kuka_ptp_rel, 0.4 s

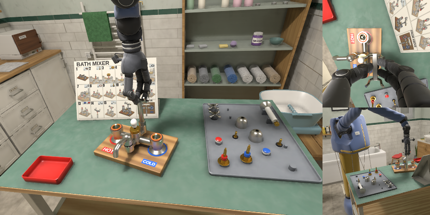R joints 119 11 -128 90 -58 28 -142, 835 -2 210, 1 0 -100, 63 -77 0, 9, tips 0 -19 175, 15 11 178, -15 13 177. Torso joints 701. Base. Camera 227 148 552, 78 -31 -54, -40 -92 -6

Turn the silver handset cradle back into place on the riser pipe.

PTP_REL {A1 -0.32, A2 0.05, A3 -0.09, A4 0.06, A5 0.17, A6 -0.32, A7 0.03}
GRIP(0.0)
